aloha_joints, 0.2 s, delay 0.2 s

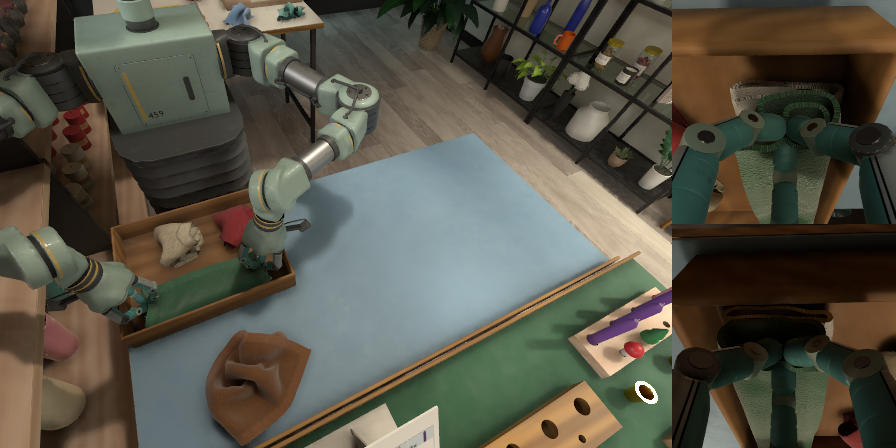R joints 91 44 -94 100 -108 89 60, 508 -182 60, 0 24 -97, -85 51 13, 3, tips 0 -10 145, 8 4 144, -9 5 144. L joints 91 30 -95 97 -109 86 70, 513 70 61, 0 -24 -97, 88 47 -12, 4, tips 0 10 144, 8 -2 143, -9 -5 144. Torso joints 286. Base. Camera 914 33 742, -51 30 -81, 43 90 6
[1.592, 0.515, -1.661, 1.687, -1.902, 1.500, 1.218, 0.03, 0.000, 0.010, 0.144, 0.008, -0.002, 0.143, -0.009, -0.005, 0.144, 1.580, 0.774, -1.644, 1.747, -1.891, 1.550, 1.043, 0.02, 0.000, -0.010, 0.145, 0.008, 0.004, 0.144, -0.009, 0.005, 0.144, 0.286, 0.000, 0.000, 0.000]

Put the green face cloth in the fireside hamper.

[1.570, 0.514, -1.667, 1.682, -1.915, 1.482, 1.223, 0.00, 0.000, 0.008, 0.143, 0.003, -0.002, 0.141, -0.004, -0.003, 0.142, 1.558, 0.773, -1.647, 1.744, -1.901, 1.530, 1.047, 0.00, 0.000, 0.001, 0.138, -0.007, -0.004, 0.134, 0.007, -0.004, 0.134, 0.286, 0.000, 0.000, 0.000]
